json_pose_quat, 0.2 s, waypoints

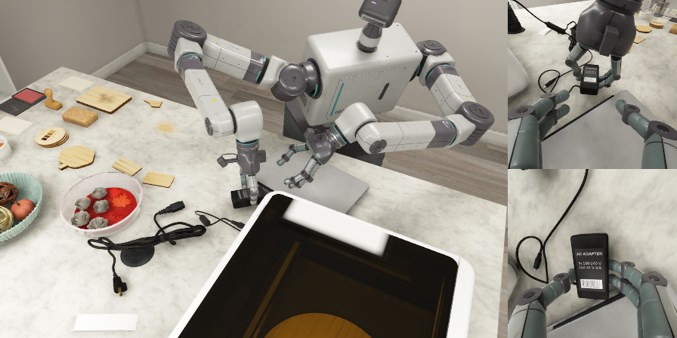R 409 -483 942, 20 -1 -98, -98 9 -20, 41, tips 0 -29 145, 12 29 147, -12 29 147. L 409 -380 1000, -4 -81 -59, -100 5 0, 66, tips 0 42 146, 12 -41 147, -12 -41 147. Camera 1132 -696 1748, -70 21 -68, 30 95 0
{"right": {"position": [0.409, -0.483, 0.942], "rotation": [0.069, -0.671, 0.735, -0.069], "gripper": 0.041, "thumb": [0.000, -0.029, 0.145], "index": [0.012, 0.029, 0.147], "middle": [-0.012, 0.029, 0.147]}, "left": {"position": [0.409, -0.380, 1.000], "rotation": [0.330, 0.613, -0.647, 0.311], "gripper": 0.066, "thumb": [0.000, 0.042, 0.146], "index": [0.012, -0.041, 0.147], "middle": [-0.012, -0.041, 0.147]}}

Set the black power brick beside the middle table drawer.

{"right": {"position": [0.403, -0.477, 0.931], "rotation": [0.071, -0.684, 0.723, -0.067], "gripper": 0.027, "thumb": [0.000, -0.002, 0.135], "index": [0.012, 0.007, 0.140], "middle": [-0.012, 0.007, 0.140]}, "left": {"position": [0.409, -0.391, 0.992], "rotation": [0.329, 0.614, -0.646, 0.312], "gripper": 0.067}}
